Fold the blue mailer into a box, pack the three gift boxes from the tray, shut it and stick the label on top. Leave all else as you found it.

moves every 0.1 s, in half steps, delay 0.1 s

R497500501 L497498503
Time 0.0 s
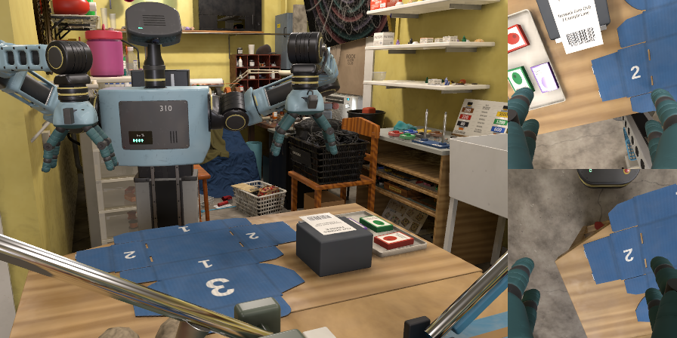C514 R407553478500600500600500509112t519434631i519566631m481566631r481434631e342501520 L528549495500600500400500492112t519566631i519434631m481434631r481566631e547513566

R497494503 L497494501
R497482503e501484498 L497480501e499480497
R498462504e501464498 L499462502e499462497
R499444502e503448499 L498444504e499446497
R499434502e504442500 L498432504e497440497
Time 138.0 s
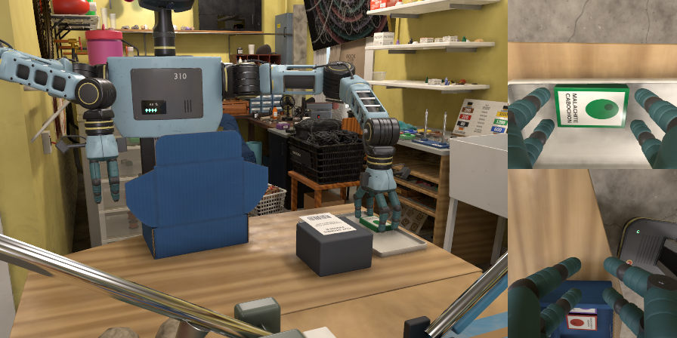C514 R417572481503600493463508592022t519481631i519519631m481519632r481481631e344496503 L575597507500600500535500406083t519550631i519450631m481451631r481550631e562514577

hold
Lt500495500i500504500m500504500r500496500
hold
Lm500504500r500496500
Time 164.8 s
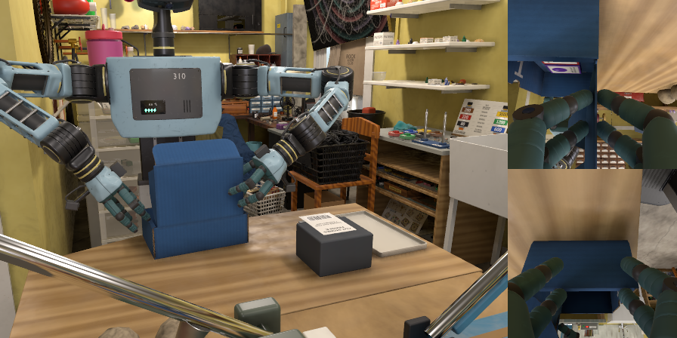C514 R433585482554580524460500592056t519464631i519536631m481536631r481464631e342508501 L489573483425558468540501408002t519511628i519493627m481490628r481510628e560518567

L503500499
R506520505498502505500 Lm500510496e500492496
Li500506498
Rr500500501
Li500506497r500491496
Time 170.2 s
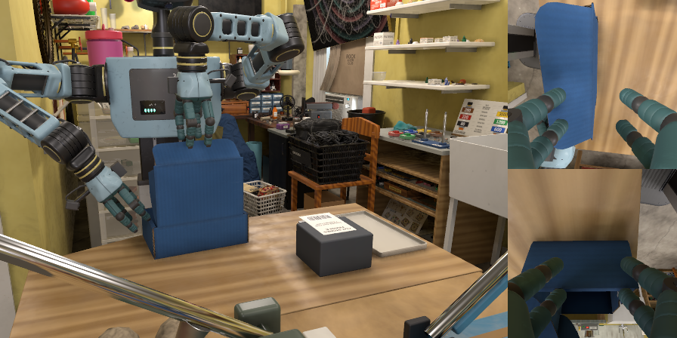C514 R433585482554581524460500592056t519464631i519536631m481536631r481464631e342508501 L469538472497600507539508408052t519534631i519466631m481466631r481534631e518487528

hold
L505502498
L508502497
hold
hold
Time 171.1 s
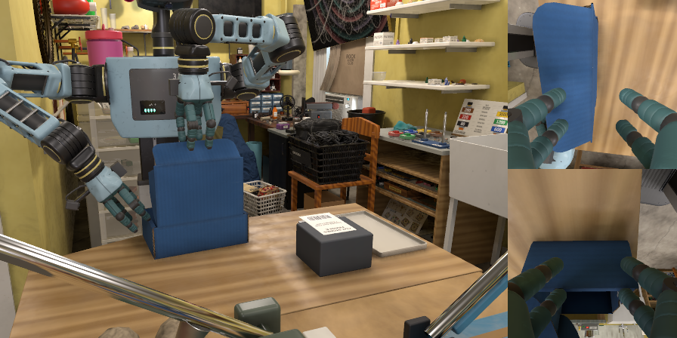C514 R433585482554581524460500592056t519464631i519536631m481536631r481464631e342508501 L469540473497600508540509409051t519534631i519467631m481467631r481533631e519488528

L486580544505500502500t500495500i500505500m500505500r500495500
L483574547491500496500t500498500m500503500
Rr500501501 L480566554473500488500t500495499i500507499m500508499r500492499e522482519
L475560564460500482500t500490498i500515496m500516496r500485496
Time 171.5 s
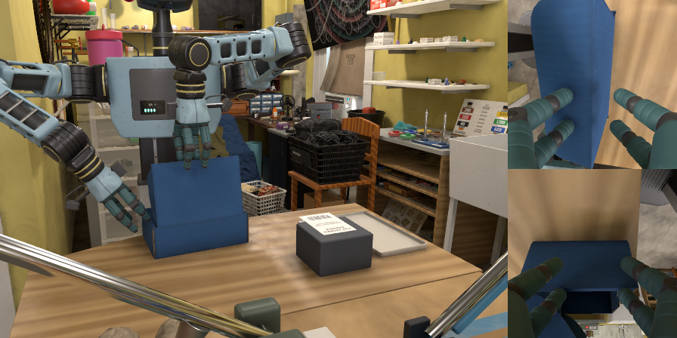C514 R433585482554581524460500592056t519464631i519536631m481536631r481464631e343508501 L466552480497600508540508409040t519529631i519473630m481473631r481527630e522491528

Rm500497501 L474558572455500479500t500489498i500516496m500516496r500484496
L475564570456502482500t500498500i500503500m500504500r500497500
Rm500498501 L476568562457502483500t500505502i500491503m500491503r500508503
L481568551457502483500t500507503i500489504m500490504r500510504
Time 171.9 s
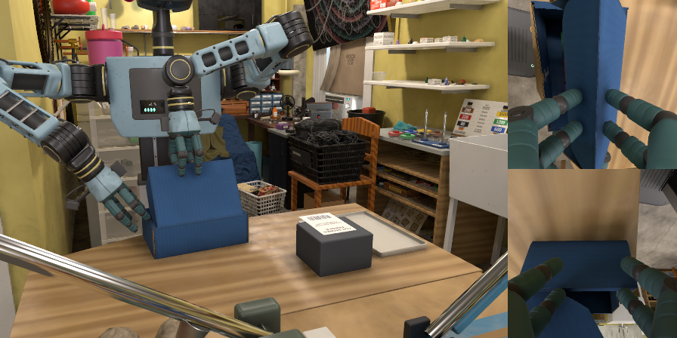C514 R433585482554581524460500592056t519464631i519536631m481535631r481463631e343508501 L461561491508598482539480410023t519520629i519482629m481482629r481518628e523485531

Rm500499501r500502501 L486564540456500480500t500505502i500489503m500489503r500510503
L489556533460500482500i500493502m500493502r500507502
Rr500502501 L492550527465500484500i500495501m500495501r500505501
R505516504 L494546522476500491500t500501499r500500499
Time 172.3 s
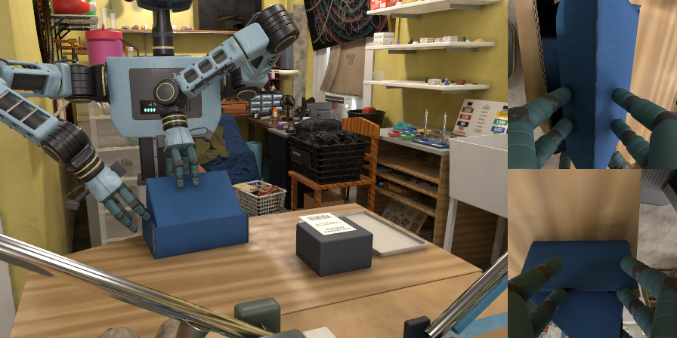C514 R433585482554581523460500592056t519464631i519536631m481536631r481464631e343508501 L458571498518590459536456418040t519527632i519470632m481470632r481529632e514482529

R503508503 L494542517488500497500t500503499i500497500m500497500r500500499
R496496498r500502500 L498532514509500504500t500503499m500498499
R487482494498500504500m500499501 L499522511525500512500t500503500i500499499m500500499
R471466491 L498514508536500517500i500501499m500502499e542516504
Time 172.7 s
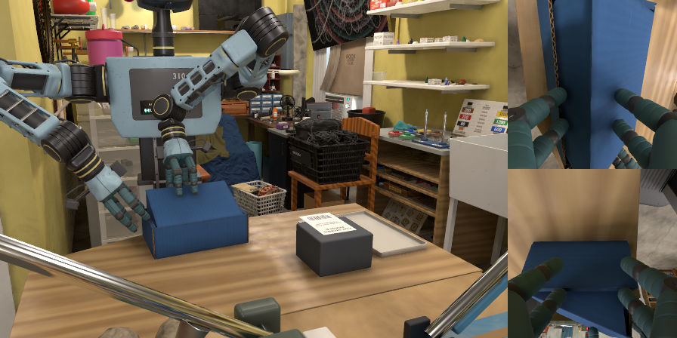C514 R432585482553581523460500592056t519464631i519536631m481535632r481464632e342507501 L457578501520587456535451420047t519530631i519467632m481467632r481530631e507484526

R458452490m500501500r500500499 L498512510542502519500t500496500i500507499m500506499r500493499
R450448490m500501499 L496512509542500519500t500493499i500510498m500509498r500490498
R450452490r500499500 L498514510542500519500i500510498
R464466492r500499500 L499518506540500518500t500495499i500509498m500508498r500492498
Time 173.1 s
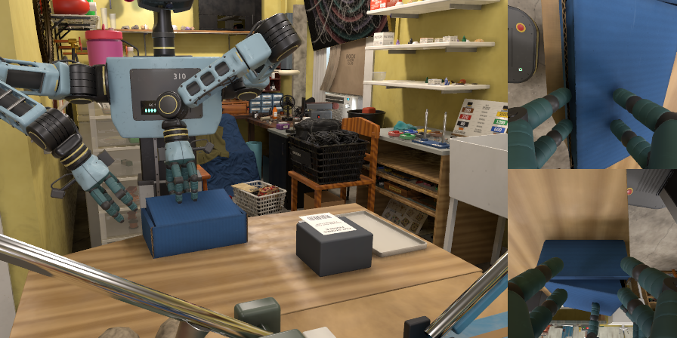C514 R426577479553582522461500592056t519464631i519536631m481535632r481465631e337505505 L457580502511597477539475411037t519526630i519473631m481472631r481527631e514487527

L501518503536500517500t500494499i500509498m500508498r500489498
L502514501525500513500t500505501i500495501m500496501r500505501
L501508503514500508500i500492502r500508502
Li500491502m500492502r500511502
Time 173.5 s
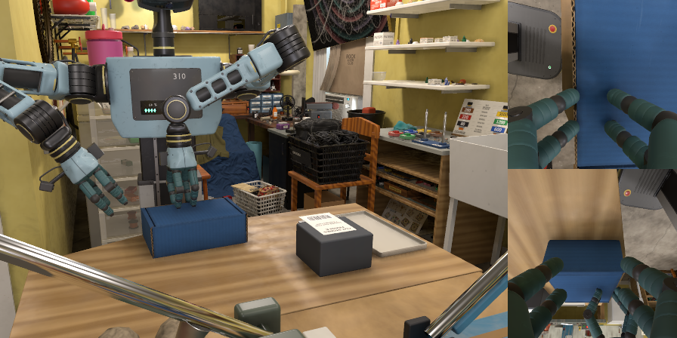C514 R422574478553582523460500592056t519464631i519536631m481536631r481464631e333505508 L456582503502600495540495408030t519524630i519478630m481477630r481522630e520493526

L501502503t500505501m500495501r500510501
Lr500508501
Lm500499500r500507501
hold
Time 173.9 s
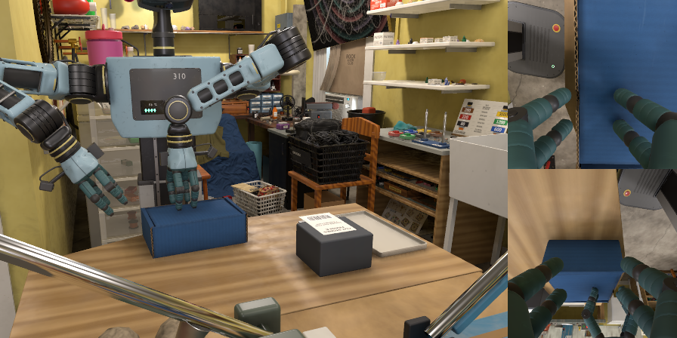C514 R422574479553582523460500592056t519464631i519536631m481536631r481464631e334505508 L456582503501600497540497408042t519529631i519471631m481471631r481531631e521494526

Lr500503501
R505500504
hold
Lr500502500
hold
Lr500501500
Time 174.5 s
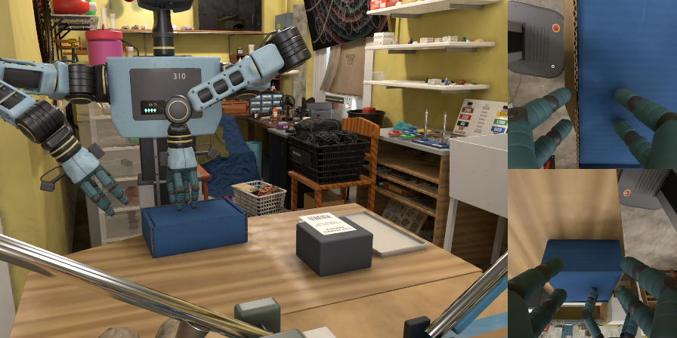C514 R422574479553582523460500592056t519464631i519536631m481536631r481464631e334505508 L456582503501600496540496408042t519530631i519471631m481471631r481531631e521494526

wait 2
R470492484496504514500t500512500i500488500m500488500r500512500 L504472502t500495500i500505500m500505500r500490500
R439488465490508526500 L507440503t500499500i500500499m500501500r500498500
R414482452488510536500t500512500i500488500m500488500r500512500 L525420507i500499500
R404482450486510540500t500508500i500491500m500492500r500508500e484494517 L544420514t500502500i500498500m500498500
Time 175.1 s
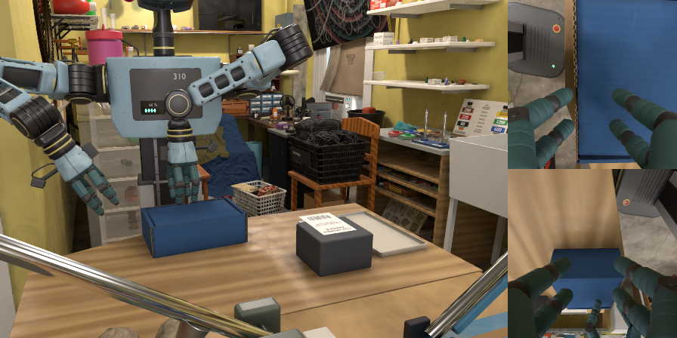C514 R414573474544588518463499593035t519475631i519526632m481526631r481474631e332503510 L457575503501600496540496408039t519528631i519472631m481473631r481527631e523491529

R402482449485512542500t500505499i500492498m500493498r500507498 L562430518501500498500
R401482446485512542500t500505500i500495500m500495500r500505500 L571442517
R401484446485512542500t500504499i500493498m500493498r500506498 L556460512
R402482444485512542500t500509497i500487496m500487496r500513496
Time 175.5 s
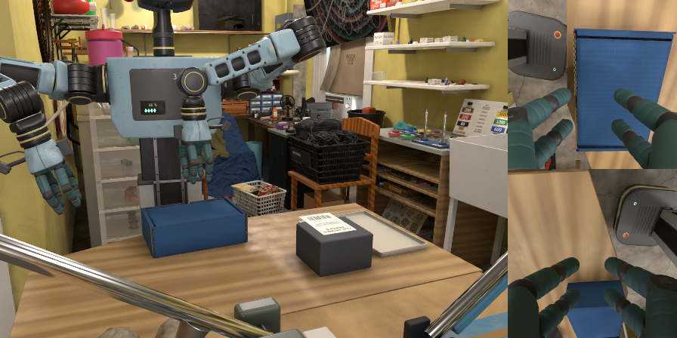C514 R398570465524597509470499595021t519481631i519519631m481519631r481481631e330502512 L467565505501600497540496408042t519529631i519471631m481471631r481529631e533487537

R401484446485512543500t500502499i500496499m500497499r500503499e503496497
R405484448485512542500t500506498i500491497m500491497r500509497
R433488465490510531500t500496502i500506503m500506503r500495503
R464492482
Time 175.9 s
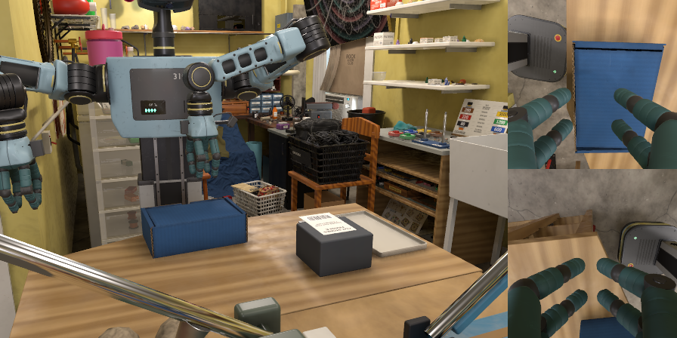C514 R383569457505600501476500597009t519486629i519511628m481512628r481488628e330501513 L469564505502600497540496408042t519529631i519471631m481471631r481529631e534487538

hold
Ri500504501
Rm500501500
Rr500499500
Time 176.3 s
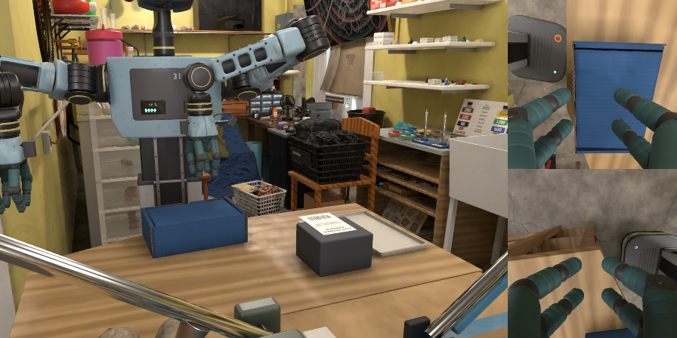C514 R380568456500600500477500597019t519482631i519517631m481518631r481483631e330501512 L469564505502600497540496408042t519529631i519471631m481471631r481529631e534487538

hold
hold
R500498504 L500498504
L498498505
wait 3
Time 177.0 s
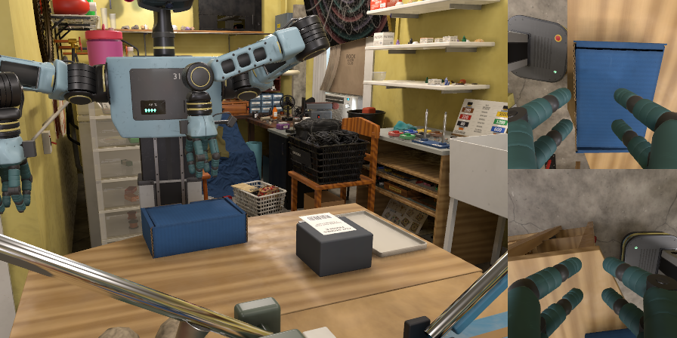C514 R380568456500600500477500597020t519482631i519518631m481518631r481482631e330501513 L468564505502600497540496408042t519529631i519471631m481471631r481529631e534487538

hold
R501498503 B499503502
B494512507
B488525514
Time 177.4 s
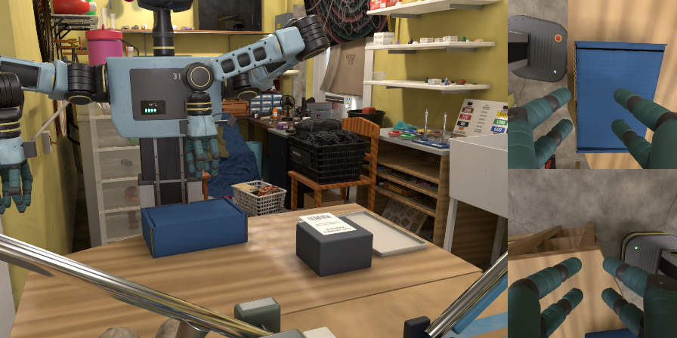C514 R381568456500600500477500597020t519482631i519518631m481518631r481482631e330501513 L469564506502600497540496409042t519529631i519471631m481471631r481529631e534487538

B481537521
B476546527
B474551530
B474552530
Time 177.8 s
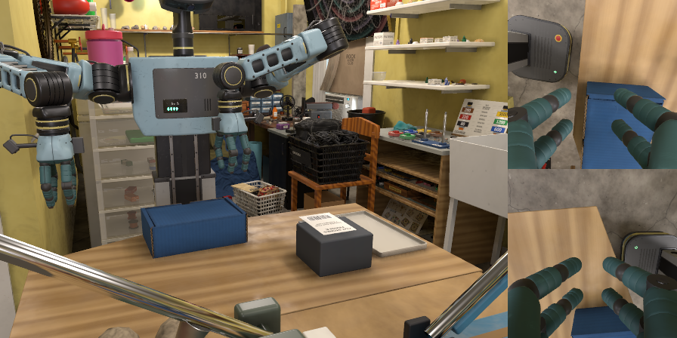C514 R405568465500600500470500595020t519482631i519518631m481518631r481482631e347501517 L490564522502600497547496412042t519529631i519471631m481471631r481529631e550487556

L496500498 B476548528
B479540524
B485529517
B492516509
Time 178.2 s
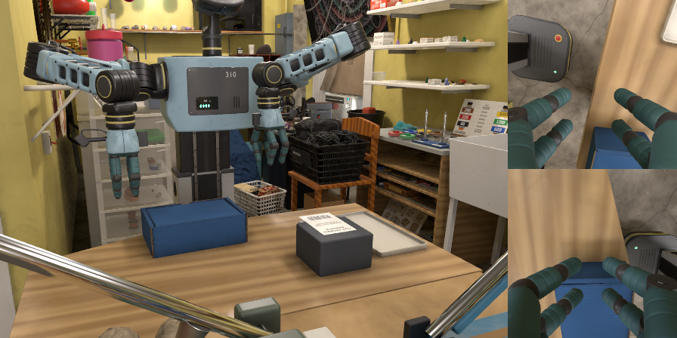C514 R434567479499600500462500593020t519482631i519518631m481518631r481482631e374501527 L513564542502600497554496416042t519529631i519471631m481471631r481529631e572487584

hold
hold
hold
hold
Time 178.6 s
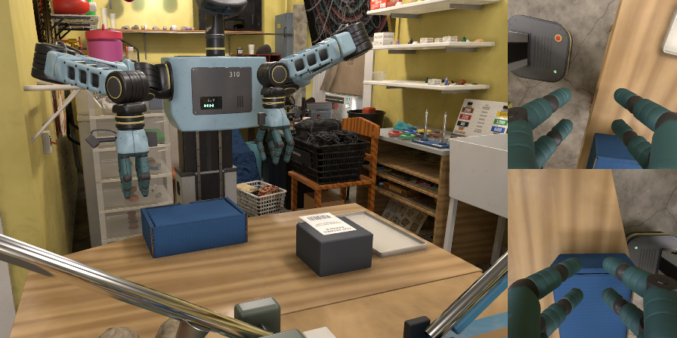C514 R433568479500600500462500593020t519482631i519518631m481518631r481482631e376501528 L513564542502600498554497416042t519529631i519471631m481471631r481529631e573487585

hold
hold
hold
hold
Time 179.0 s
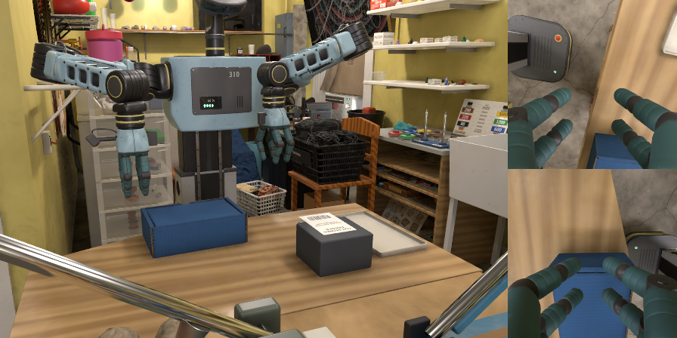C514 R434568480500600500462500593020t519482631i519518631m481518631r481482631e375501528 L514564543502600497554496416042t519529631i519471631m481471631r481529631e573487585

hold
hold
hold
hold
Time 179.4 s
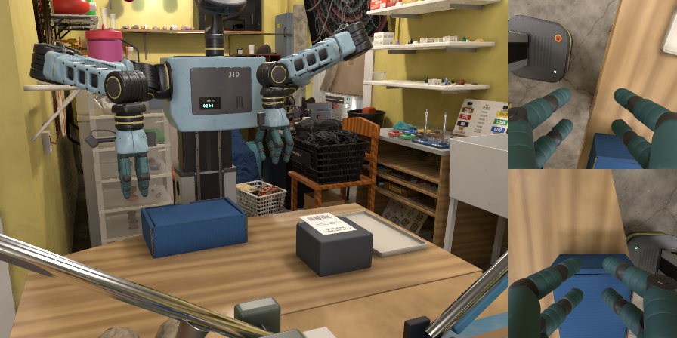C514 R434568479500600500462500593020t519482631i519518631m481518631r481482631e375501528 L513564543502600497554496416042t519529631i519471631m481471631r481529631e573487585

L510482463493502497500t500495500i500505500m500505500r500495500
L518466422484504493500
L526464391468506483500t500495500i500505500m500505500r500495500
L531478380454510477500t500495500i500505500m500505500r500495500
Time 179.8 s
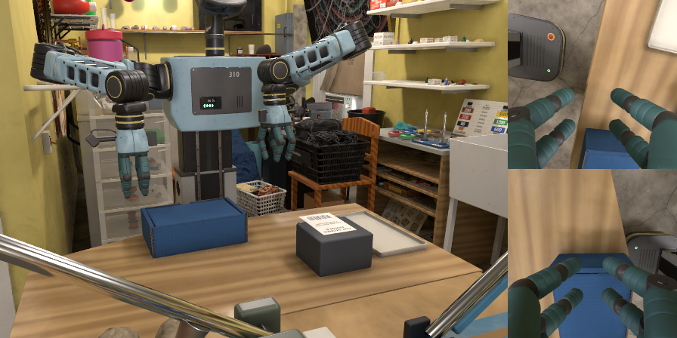C514 R434568480500600500462500593020t519482631i519518631m481518631r481482631e375501528 L515561535505600492553491416034t519525631i519475631m481475631r481525631e572486584

L538502379438512467500t500498500i500502500m500502500r500498500
L540522380425516461500t500496499i500506499m500506499r500494499
L541534380416518457500t500498500i500502500m500503500r500497500
L541542382414520458500t500496499i500506499m500506499r500494499e463520457
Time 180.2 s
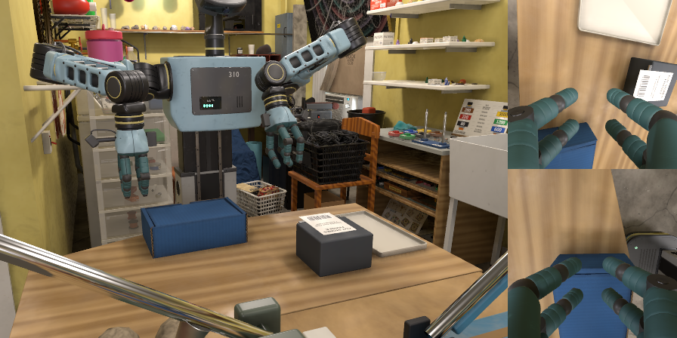C514 R434568480500600500462500593020t519482631i519518631m481518631r481482631e375501528 L522562514521589459542454422026t519521631i519479631m481479631r481521631e567485581

L536550387417520460500t500501500i500500501m500499500r500499500
L531564398426520464500t500501500m500499500r500501500
L522588422445516475500t500501500i500498500
L515604448466510487500i500499500e470600449
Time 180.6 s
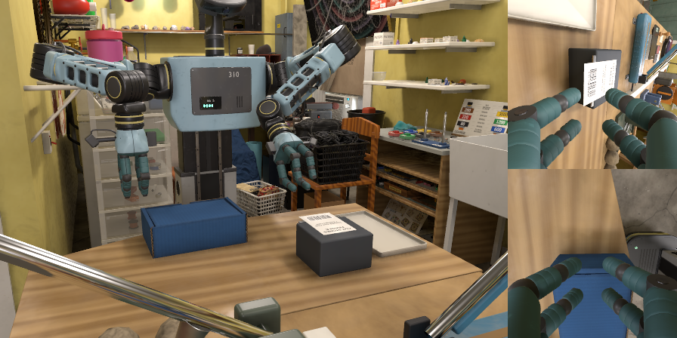C514 R434568479500600500462500593020t519482631i519518631m481518631r481482631e375501528 L529572492531554422520416450024t519520631i519480631m481480631r481519631e560495570

L507584475483506494500
L503548493
hold
hold
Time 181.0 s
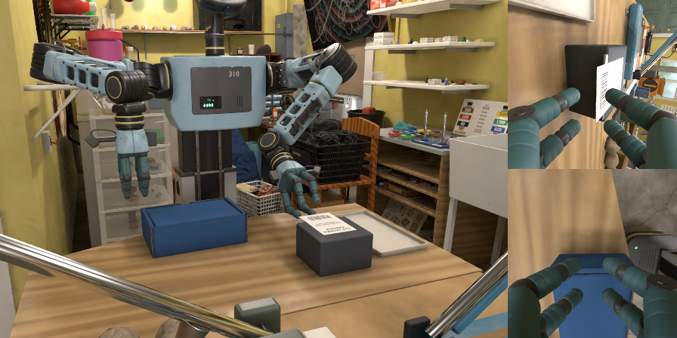C514 R434568479500600500462500593020t519482631i519518631m481518631r481482631e375501528 L529582488531547417516412456024t519520631i519480631m481480631r481520631e557503566

L501502503
hold
hold
L508500488
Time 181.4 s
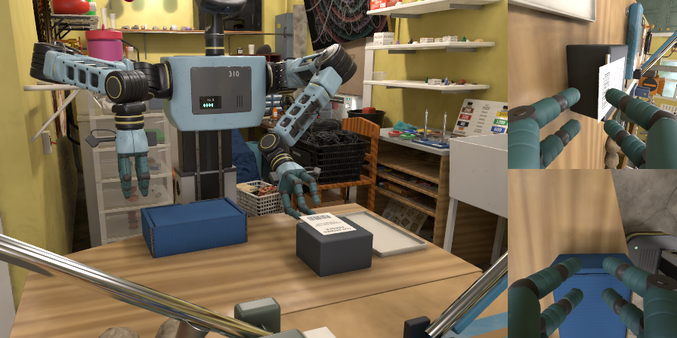C514 R434568479500600500462500593020t519482631i519518631m481518631r481482631e375501528 L530583488530547417516412456024t519520631i519480631m481480631r481520631e557504566

L515502476
L520504465
L522504466
L515502476
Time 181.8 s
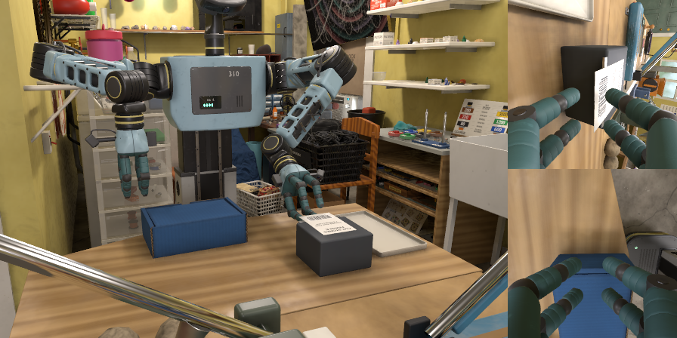C514 R434568479500600500462500593020t519482631i519518631m481518631r481482631e375501528 L532583483531547417516412456024t519520631i519480631m481480631r481520631e557505566

hold
hold
Lt500496500i500505500m500504500r500496500
hold
Li500505500r500496500
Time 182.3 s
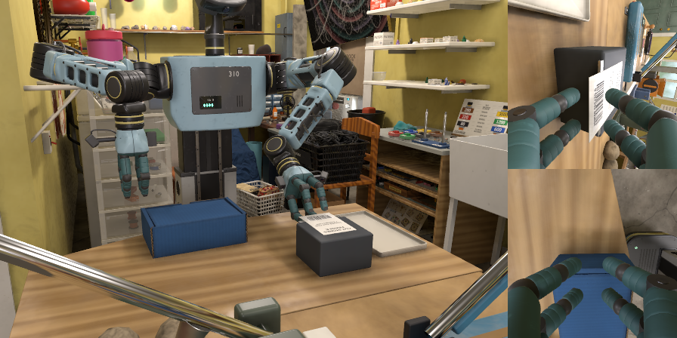C514 R434568480500600500462500593020t519482631i519518631m481518631r481482631e375501528 L533584481530547417516412456023t519520631i519480631m481480631r481520631e557506566

Lt500496500i500505500m500504500r500496500
Lt500496500i500505500m500504500r500496500
Li500505500r500496500
Lt500496501i500505500m500504501r500496501
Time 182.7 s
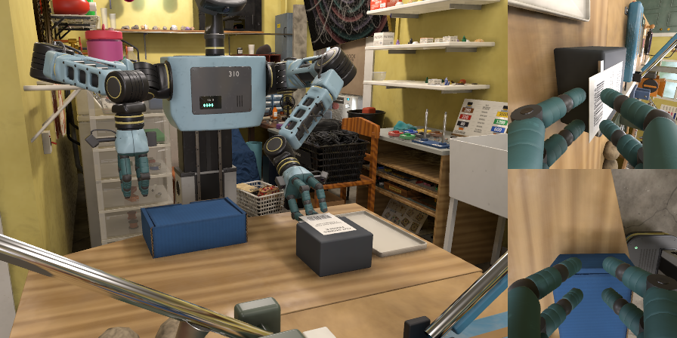C514 R434568479500600500462500593020t519482631i519518631m481518631r481482631e375501528 L533584481530547417516412456011t519514631i519487631m481486631r481514631e557506566

Lt500496501i500505500m500504501r500496501
Lt500496500i500505500m500504500r500495500
Lt500494500i500505500m500505500r500494500
Lt500494500i500504500m500506500r500494500
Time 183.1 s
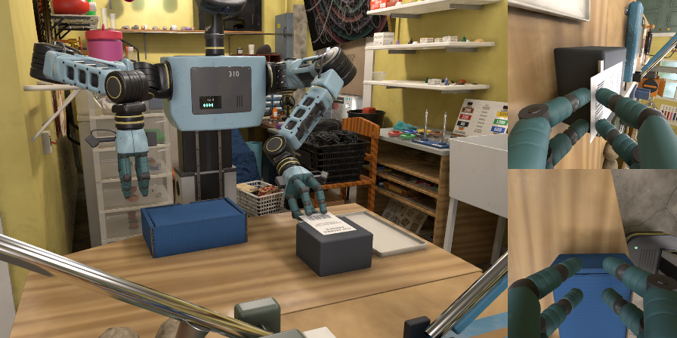C514 R434568479500600500462500593020t519482631i519518631m481518631r481482631e375501528 L533584481530547417516412456002t519510631i519492631m481489631r481510632e557506566

Lt500499500r500499500
Lt500497498i500506497m500503498r500495497
Lt500493496i500512494m500509495r500489494
Lt500489494i500517491m500514492r500483491
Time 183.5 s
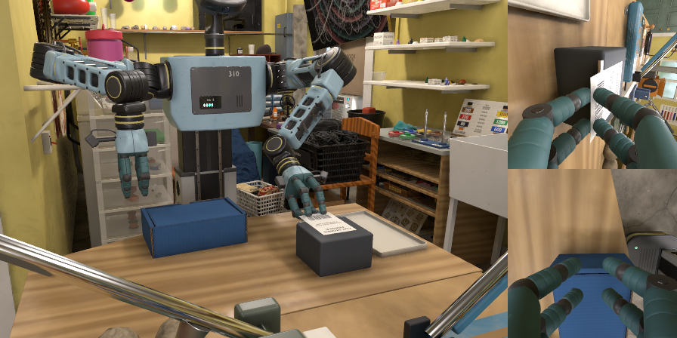C514 R434568480500600500462500593020t519482631i519518631m481518631r481482631e375501528 L533583481530547417516412456000t519508632i519493632m481493632r481509632e557506566

Lt500489494i500517491m500514492r500483491
L501500503t500489495
L500496504m500513493r500484492
L498488508
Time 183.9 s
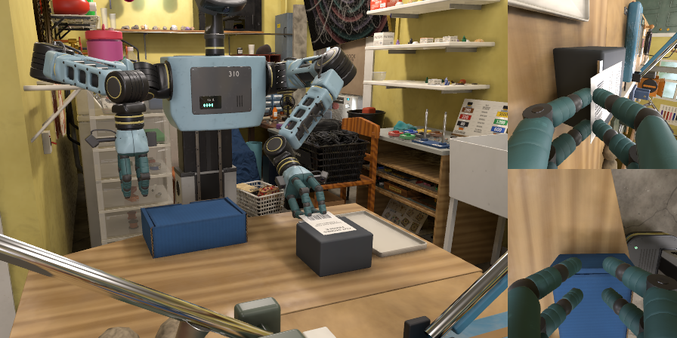C514 R434568479500600500462500593020t519482631i519518631m481518631r481482631e375501528 L533583481531547417516412456000t519507630i519494631m481494630r481507631e557506566

L497478512e500480504
L496472514
L496462518
L497450516
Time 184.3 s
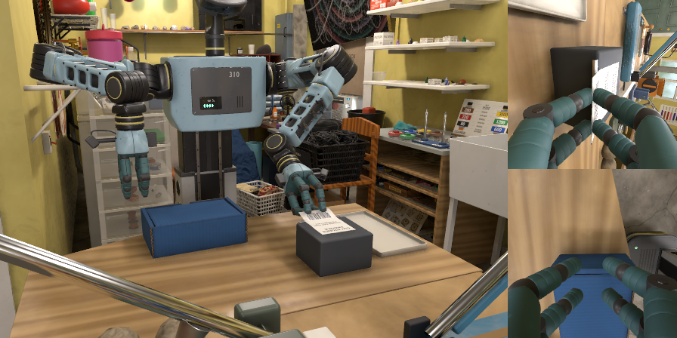C514 R434568479500600500462500593020t519482631i519518631m481518631r481482631e375501528 L533581482530547417516412456000t519507631i519495631m481494630r481506630e557504566

L499440511
L499430506e504454515
L500418504e505444522
L501404503e505438527
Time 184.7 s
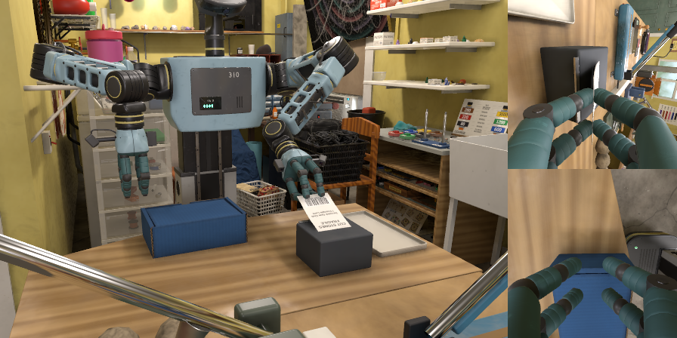C514 R434568479500600500462500593020t519482631i519518631m481518631r481482631e375501528 L532570484530547417516412456000t519507631i519496631m481495630r481506630e559495570

L501414503
L502442501
hold
L502492501
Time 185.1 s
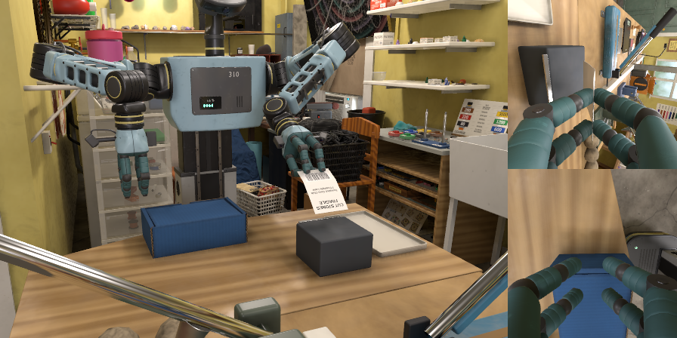C514 R434568480500600500462500593020t519482631i519518631m481518631r481482631e375501528 L532558484530547417516412456000t519507631i519496630m481495630r481506630e560488573

hold
hold
L481494513512522499500
L461490522522542499500e532486532
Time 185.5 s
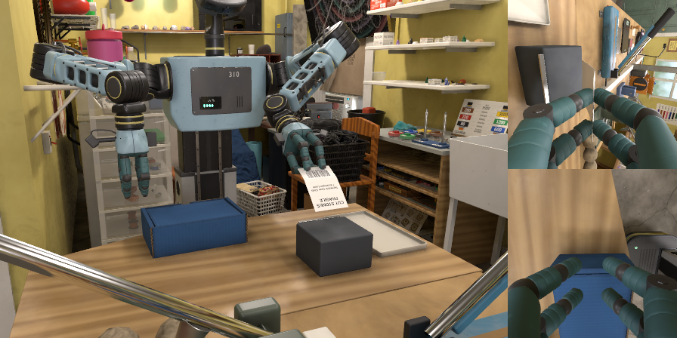C514 R434568479500600500462500593020t519482631i519518631m481518631r481482631e375501528 L532558483530547417516412456000t519507631i519496630m481495630r481506630e560488573

L447486529531560499500e546490543
L442486531533566500500e546494543
L440486530532570502500e538496537
L438488531530572503500e531498529
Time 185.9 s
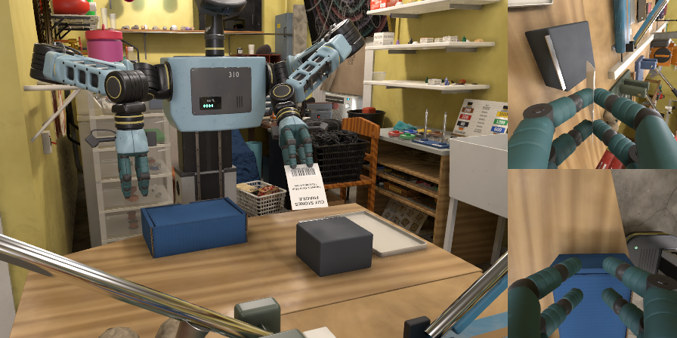C514 R434568480500600500462500593020t519482631i519518631m481518631r481482631e375501528 L524557487508559420501420441000t519507631i519496630m481495630r481506630e566486579

L435488532522574506500e524500524
L433492531515576507500e515500516
L433496531504576511500i500514493m500511495e518518508
L432498528495576515500e533554504
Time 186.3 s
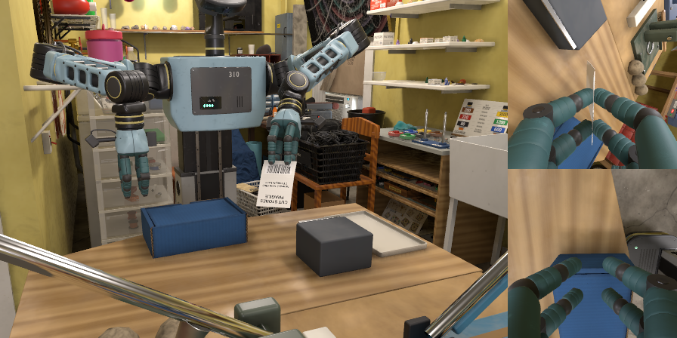C514 R434568480500600500462500593020t519482631i519518631m481518631r481482631e375501528 L512556493473571435472429435000t519507631i519496630m481495630r481506630e571486584

L432504528486574520500e549602503
L435506527481572522500
L431510526478570525500
L425514521475568526500
